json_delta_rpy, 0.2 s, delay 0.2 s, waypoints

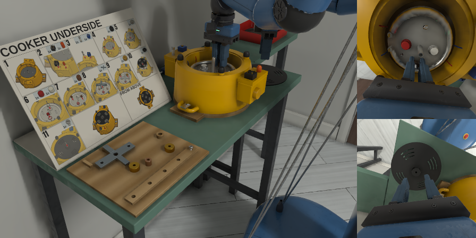R 320 -292 75, 0 0 -100, -34 94 0, 42. L 412 -92 100, -1 1 -100, 98 -18 -1, 14. Base. Camera 88 840 520, 38 -75 -54, -89 -45 0

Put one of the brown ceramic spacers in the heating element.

{"left": {"position": {"x": 0.4, "y": -0.3, "z": -3.0}, "rotation": {"roll": -0.5, "pitch": -0.3, "yaw": 0.0}, "grip": 0.00}, "base": {"forward": 0.5, "left": -0.9, "turn_left": 0.0}}
